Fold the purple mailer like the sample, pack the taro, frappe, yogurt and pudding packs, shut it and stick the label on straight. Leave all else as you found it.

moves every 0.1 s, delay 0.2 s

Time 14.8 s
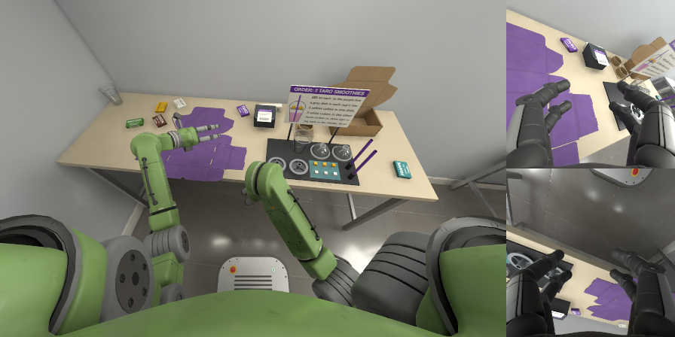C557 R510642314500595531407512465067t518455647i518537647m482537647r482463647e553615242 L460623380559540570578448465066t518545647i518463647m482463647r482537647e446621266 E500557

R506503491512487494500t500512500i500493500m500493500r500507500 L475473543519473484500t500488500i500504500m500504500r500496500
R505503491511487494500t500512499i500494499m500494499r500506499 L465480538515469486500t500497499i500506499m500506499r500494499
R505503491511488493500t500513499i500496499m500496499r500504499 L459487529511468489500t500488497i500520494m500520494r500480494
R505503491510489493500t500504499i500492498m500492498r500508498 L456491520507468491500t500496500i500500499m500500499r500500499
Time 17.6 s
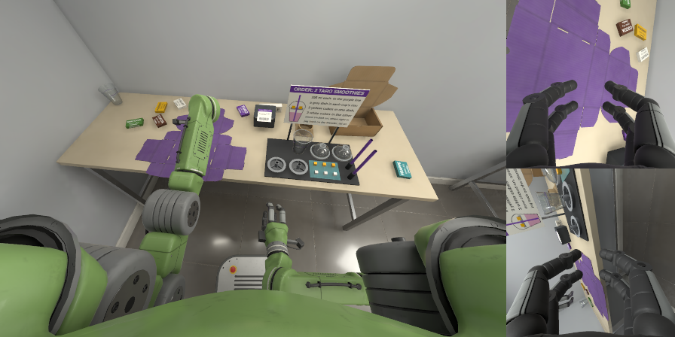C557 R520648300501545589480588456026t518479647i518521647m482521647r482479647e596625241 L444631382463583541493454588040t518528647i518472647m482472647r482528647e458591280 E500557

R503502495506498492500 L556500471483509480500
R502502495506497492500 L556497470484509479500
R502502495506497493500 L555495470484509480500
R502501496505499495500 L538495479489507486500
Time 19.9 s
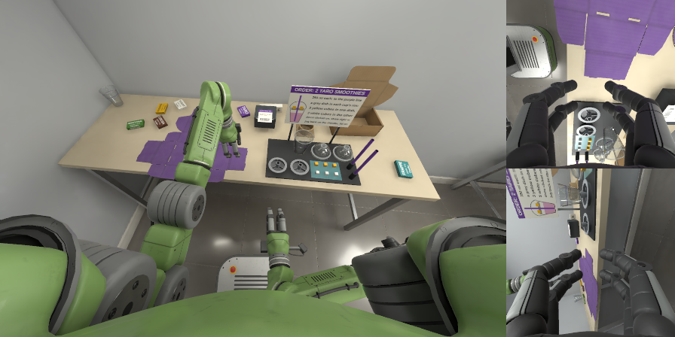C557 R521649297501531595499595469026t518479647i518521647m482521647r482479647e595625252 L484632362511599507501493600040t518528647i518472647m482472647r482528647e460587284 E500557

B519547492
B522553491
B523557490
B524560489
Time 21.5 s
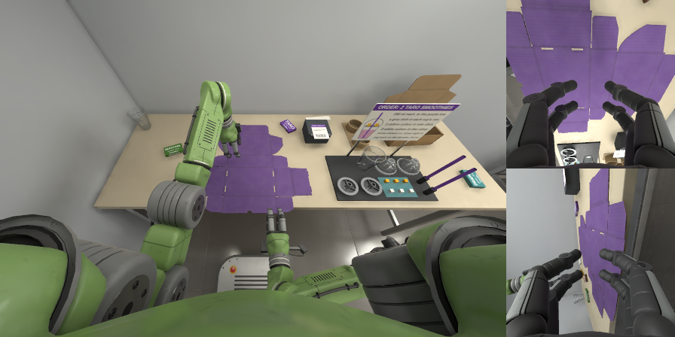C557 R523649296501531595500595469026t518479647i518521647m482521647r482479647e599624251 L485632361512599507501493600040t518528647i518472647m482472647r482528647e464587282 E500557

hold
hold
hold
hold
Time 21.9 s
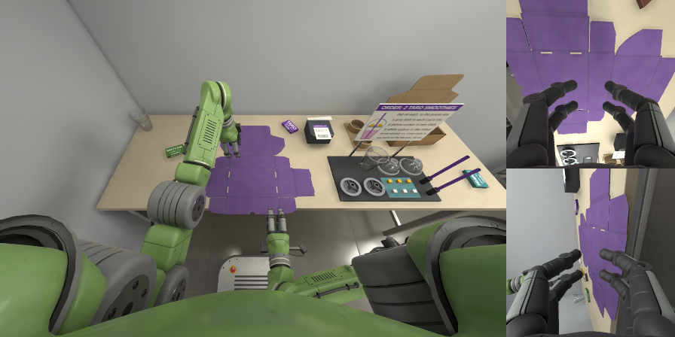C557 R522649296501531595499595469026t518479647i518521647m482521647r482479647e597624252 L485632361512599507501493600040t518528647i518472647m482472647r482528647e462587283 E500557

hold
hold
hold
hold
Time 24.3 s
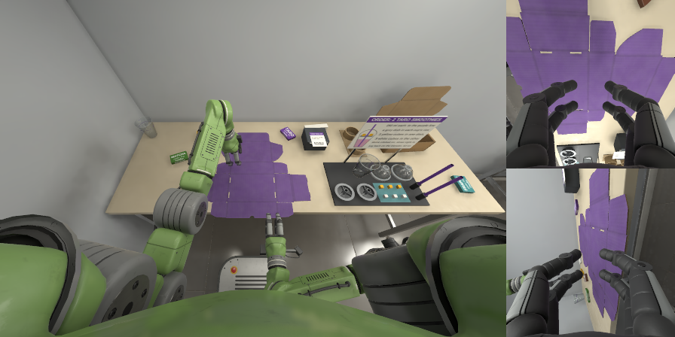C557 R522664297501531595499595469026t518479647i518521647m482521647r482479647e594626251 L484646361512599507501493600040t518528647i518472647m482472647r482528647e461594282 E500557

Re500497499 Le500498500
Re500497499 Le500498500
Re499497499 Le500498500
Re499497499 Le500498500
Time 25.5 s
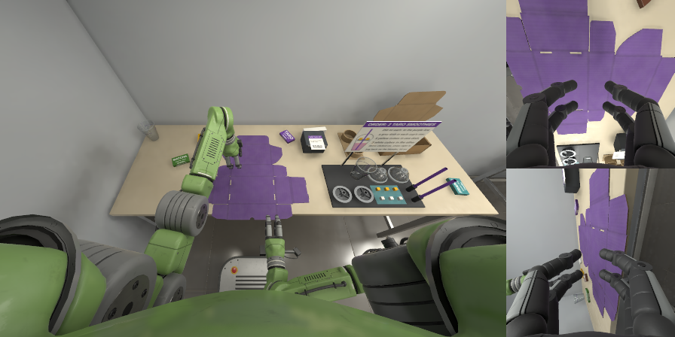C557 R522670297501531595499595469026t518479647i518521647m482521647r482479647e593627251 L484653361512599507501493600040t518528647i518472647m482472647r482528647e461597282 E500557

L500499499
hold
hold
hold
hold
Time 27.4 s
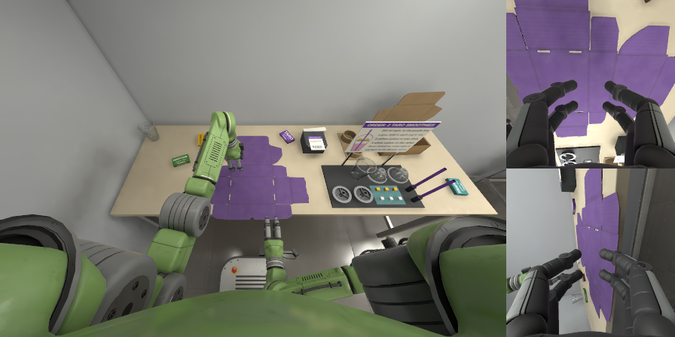C557 R522675297501531595499595469026t518479647i518521647m482521647r482479647e590628250 L486657361512599506501493600040t518528647i518472647m482472647r482528647e462602282 E500557

L502505499
hold
L499499498500500500500
R500500500t500503500i500497500m500497500r500503500
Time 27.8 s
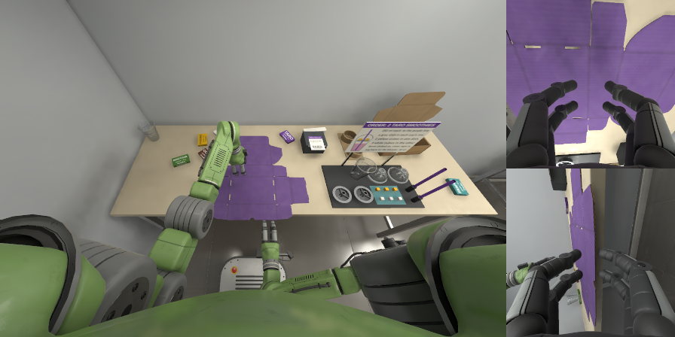C557 R520687296501531595499595469026t518479647i518521647m482521647r482479647e585631249 L489667361512599507500493600040t518528647i518472647m482472647r482528647e463606282 E500557

R500503507t500505500i500495500m500495500r500505500
R501505514t500505500i500495500m500495500r500505500
R501505516t500504499i500494498m500494498r500506498
R501505516t500512495i500483493m500483493r500517493 L500499499
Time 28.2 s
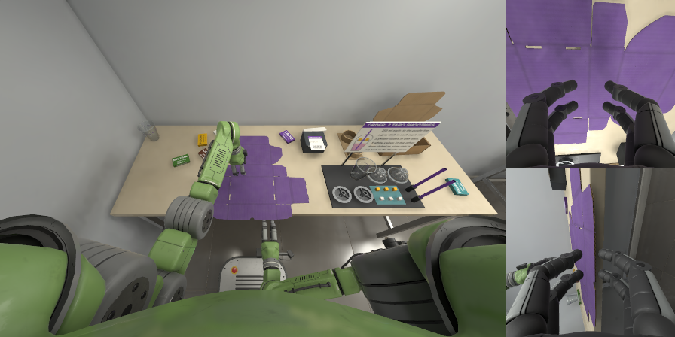C557 R520688298501531595499595469021t518482647i518519647m482519647r482481647e585631248 L489667361512599507500493600040t518528647i518472647m482472647r482528647e463606282 E500557

R501505516t500503499i500495499m500495499r500505499
R501505515t500503499i500496499m500495499r500504499
R500503509t500494503i500509504m500508504r500492504
Ri500507503m500508503
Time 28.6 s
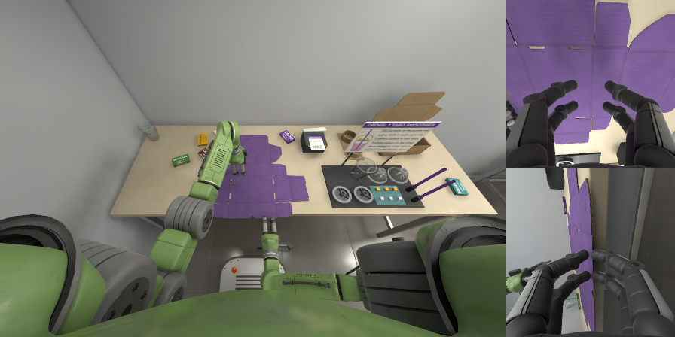C557 R520690305501531595499595469000t518491644i518507643m482507643r482493643e586632240 L489667361512599507500493600040t518528647i518472647m482472647r482528647e463606282 E500557

R500499500m500507502
Rt500501501i500498501m500498501r500502501
Rt500505500i500495500m500495500r500505500
Ri500494500r500506500
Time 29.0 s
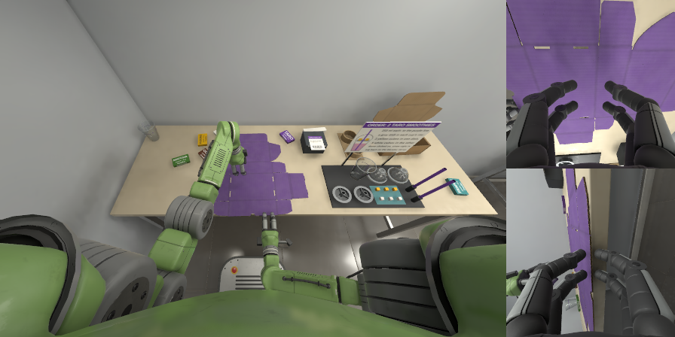C557 R520691308501531595499595469012t518486646i518514646m482514646r482486646e585632237 L489667361512599507500493600040t518528647i518472647m482472647r482528647e463606282 E500557

Rt500506500i500494500m500494500r500506500
Rt500505500i500494500m500494500r500506500
Rt500505500i500494499
Rt500505497i500490495m500491495r500509495
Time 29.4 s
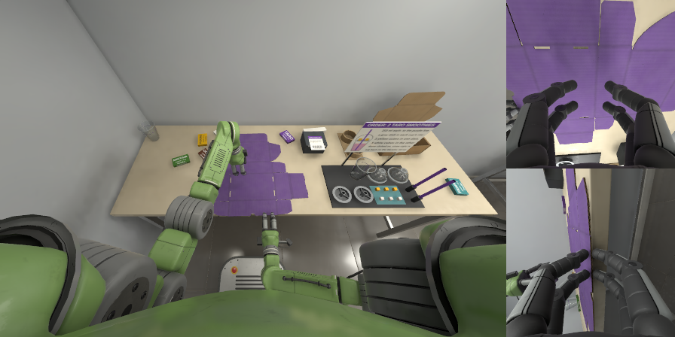C557 R521691308501531595499595469003t518491647i518510647m482510647r482491647e585632237 L489667361512599507500493600040t518528647i518472647m482472647r482528647e463606282 E500557

Rt500515491i500475485m500475485r500524485
Rt500523484i500465475m500464475r500534475
Rt500517490i500474484m500474484r500526483
Rt500517490i500473483m500474484r500526483
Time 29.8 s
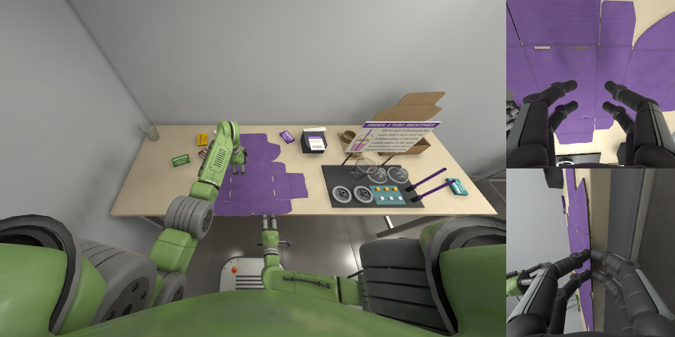C557 R521691308501531595499595469000t518495645i518504645m482505645r482496645e585632237 L489667361512599507500493600040t518528647i518472647m482472647r482528647e463606282 E500557

R500499499499500499500t500518489i500472482m500473482r500528482 L500501499
R500494501491500499500t500519488i500471481m500471481r500529481e507496489 L501511499
R501489503482500500500t500520488i500470480m500470480r500530480e510491477 L502522498
R502485503478500500500t500519489i500472482m500472482r500528482e505489470 L502526498
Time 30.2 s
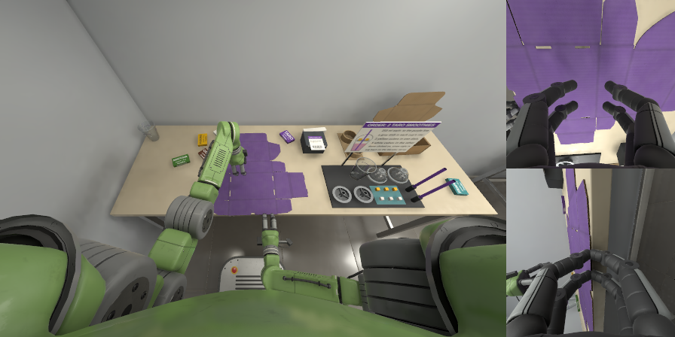C557 R521691308501534594500594466000t518495645i518505645m482505645r482496645e585632237 L489668361512599507500493600040t518528647i518472647m482472647r482528647e463606282 E500557

R502485503477500500500r500528482e495491468 L502526498
R500486505477500500500t500513493i500480488m500480488r500520488 L501522498
R499487507477500500500t500506496i500489494m500489494r500511494 L500517498
R499487508477500500500t500498499i500500499m500500499r500500499 L499514499
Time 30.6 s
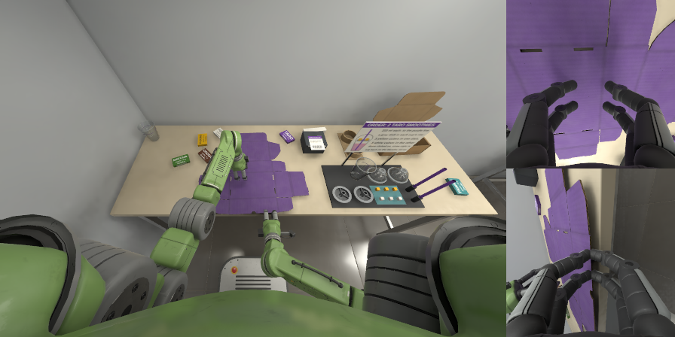C557 R522686309502563578499578437000t518495645i518505645m482505645r482496645e586628225 L490680361512599507500493600040t518528647i518472647m482472647r482528647e463610282 E500557

R499488509477500500500i500501499m500500499r500499499 L499514499
R499489510477499500500t500499500 L500512500
R499491510477499500500 L500512499
R499492511477500500500t500495502i500504502m500504502r500496502 L500510499
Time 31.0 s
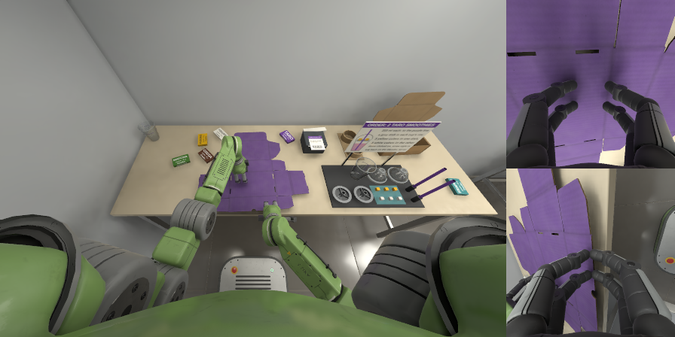C557 R522681313501586552499552414000t518492645i518506645m482508645r482494645e572628221 L490686361512599507500493600040t518528647i518472646m482472647r482528647e463612283 E500557

R500493512476500500500t500499501i500502502m500501502r500498502 L499512499
R500495514476500499500t500500501i500501502r500499501 L499513499
R500496516476500499500i500498500m500497500r500502500 L499514500i500500503
R499497517476500500500t500503500i500497500m500496500r500503500 Li500499504
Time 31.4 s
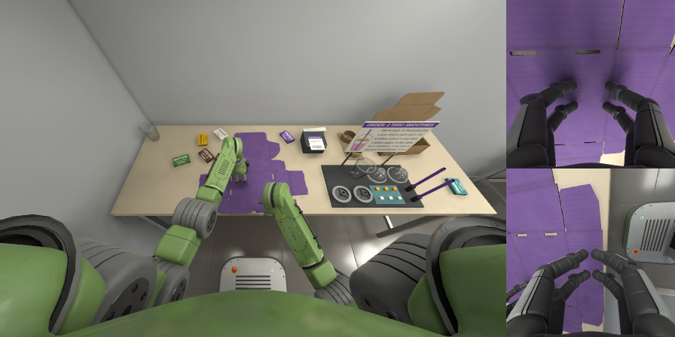C557 R522678318500598519499519402003t518490646i518509646m482510647r482491646e556629236 L490688362512599507500493600040t518528647i518472644m482472647r482528647e464613285 E500557

R499498518477500500500t500503500i500497500m500496500 Li500500505
R500500519479500500500t500503500r500502500 L499513499
R500502520481500500500t500507497i500488495m500488494r500512495 Li500500506
R500506520487500500500t500518490i500473484m500472483r500527484
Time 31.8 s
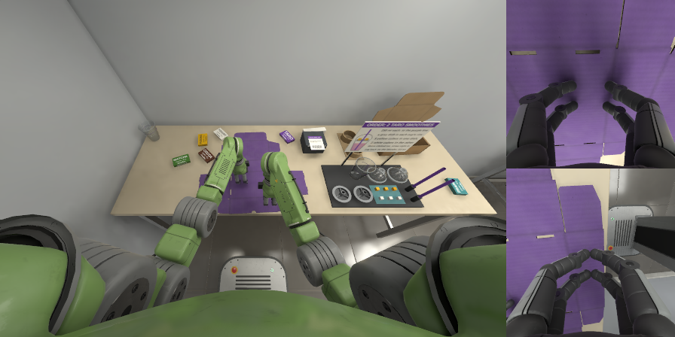C557 R522677324500599485499485401000t518493646i518507647m482507647r482493647e547623259 L490688362511599506500494600041t518528647i518472644m482472647r482528647e464613285 E500557

R500509520493500500500t500521487i500469479m500468479r500531479
R500513519t500514492i500479487m500478487r500521487 Li500500505
R500514516t500506497i500489495m500489494r500511495 Li500500505
R499510510500500500500t500499500i500498499m500497499r500502499
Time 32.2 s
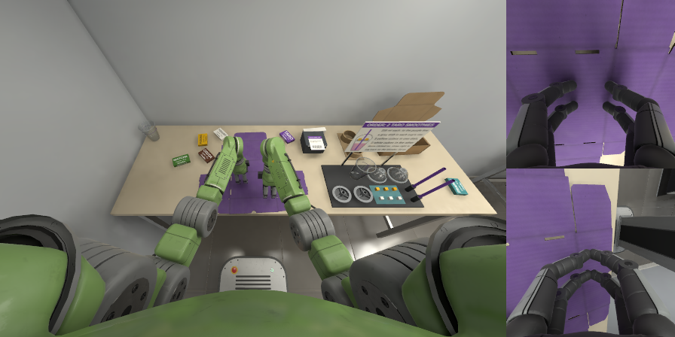C557 R522679331499595468499468405000t518495646i518504646m482505646r482495646e543617277 L490687362511599506500494600041t518528647i518472645m482472647r482528647e464612285 E500557

Rt500500499m500497498
R500501501t500500499m500497498r500502498
hold
hold
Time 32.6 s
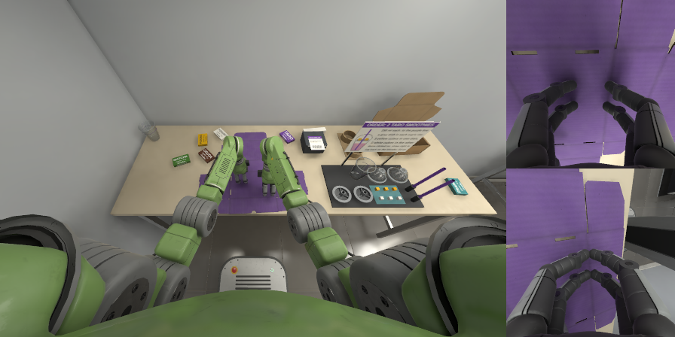C557 R522683335499595467499467405000t518492646i518505646m482506646r482493646e542618282 L490687362511599506500494600041t518528647i518472646m482472647r482528647e464612286 E500557

Rt500502499
R500501502
R500502503t500498501i500502501m500502501r500498501
R500502503t500500501m500501501r500499501 Li500499504
Ri500501501r500500501
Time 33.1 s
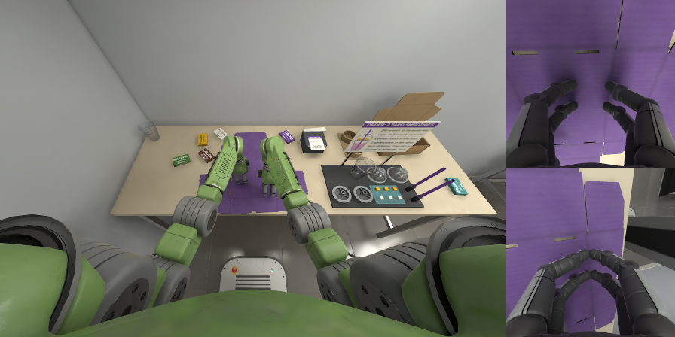C557 R522683335499595468499468405000t518492645i518505646m482506646r482493646e542618282 L490687362511599506500494600040t518528647i518472647m482472647r482528647e464612286 E500557

Rt500502500m500499500r500502500
Rt500503500i500499500r500502500
R500499499503500500500t500501500i500500499m500501500r500499500 L499516498501500499500
R501496491514500499500t500496500i500505500m500505500r500495500 L500514499500499501500
R502492483523499499500t500489500i500511500m500511500r500489500 L500513499499499503500
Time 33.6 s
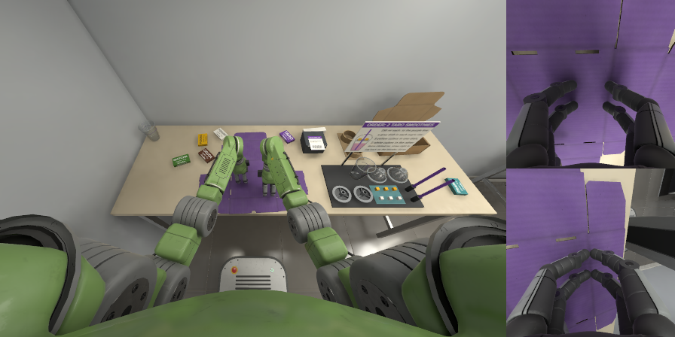C557 R522683336499595468499468405000t518492646i518507647m482507647r482493647e542618282 L490687362511599506500494600041t518528647i518472647m482472647r482528647e464612286 E500557

R502489479526499500500t500487500i500514500m500513500r500487500 L500511498498499504500
R502490478527500500500 L500510497498498504500
R501493475527500500500 L500508496499498503500i500499502
R500496470527500500500i500502500m500502500r500498500 L499507494500499502500
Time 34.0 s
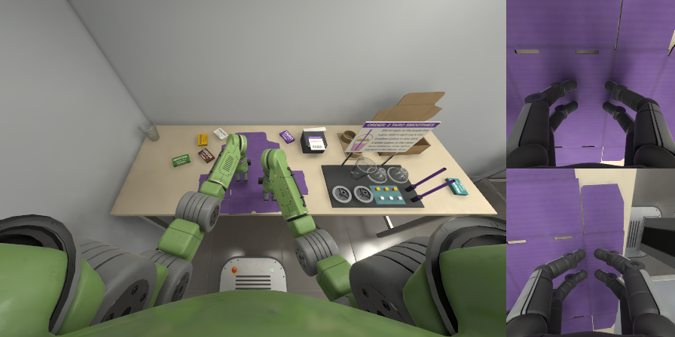C557 R522680330501600497499497400016t518483647i518515647m482516647r482484647e547626260 L490687362504600502498498600040t518528647i518472648m482472647r482528647e466610289 E500557

R499501463527500500500 L499506491500501501500i500496501
R498505457527500500500 L499506487
R498505456526500501500 L499505486501501499500i500491501
R498506459525500501500 L500505486i500489501
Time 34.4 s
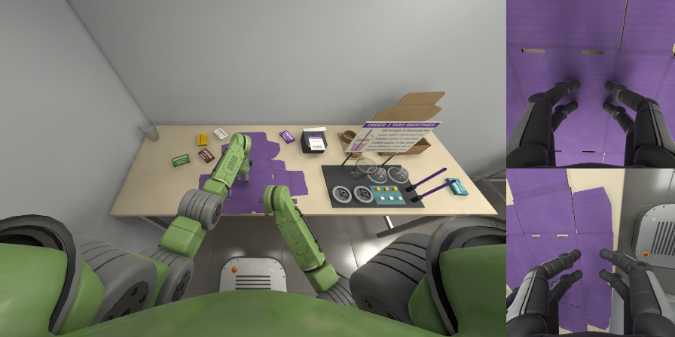C557 R522678317502593536499536407026t518479647i518521647m482521647r482479647e560630229 L491687360499600499497501600034t518528647i518478648m482472647r482528647e468610288 E500557

R498507465523499500500 L500505487500501499500i500487502
R498508470522499500500 L500504489i500487502
R498510478521500501500 L499504490499501500500i500488502
R498513488522500501500 L499505490i500487502
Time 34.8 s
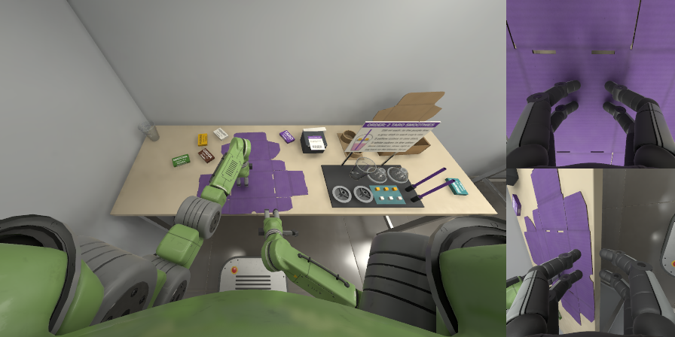C557 R522680302502573568500568427026t518479647i518521647m482521647r482479647e589625225 L491688356500600501499499600036t518528647i518477646m482473646r482528647e466612284 E500557

R499515494523500500500 L499505490500501500500i500488501
R499516495523500499500 L499505489i500488501r500499500
R498513496519500500500 L498505490m500498501
L498504493
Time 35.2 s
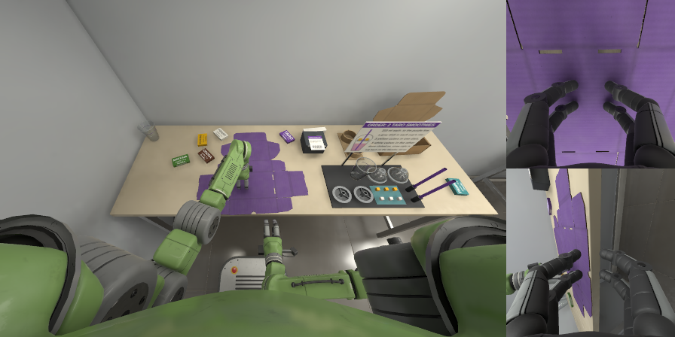C557 R521684295501547589499589453026t518479647i518521647m482521647r482479647e592628247 L491688352500600501500499600039t518528647i518473646m482473646r482529647e466612280 E500557

R500501499502500500500 L499504495499501500500
Li500493502
Li500495502m500497501r500499500
R498499501498500499500t500495500i500505500m500505500r500495500 L499503497i500496502r500499500
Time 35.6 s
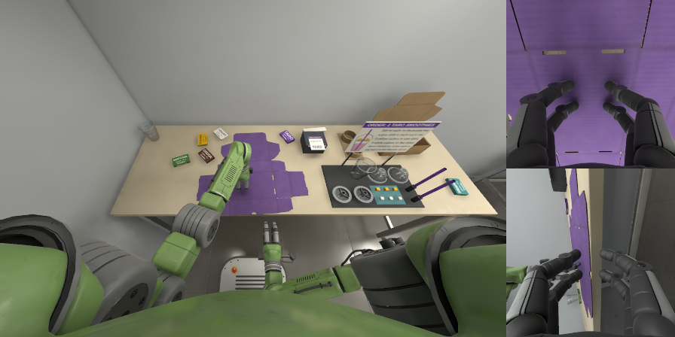C557 R521687295501530595499595470026t518479647i518521647m482521647r482479647e586631252 L491688351500600500501500600044t518528647i518468646m482474646r482529646e466612279 E500557

R496499504495499499500t500490500i500510500m500511500r500490500 L499500498i500497502m500496501
R495498507492499500500t500485500i500515500m500515500r500485500 L499497499
R495497507491499500500t500488500i500513500m500513500r500487500 L499495500i500498501m500499500
R496497507492499499500 L499492501i500502499m500501499
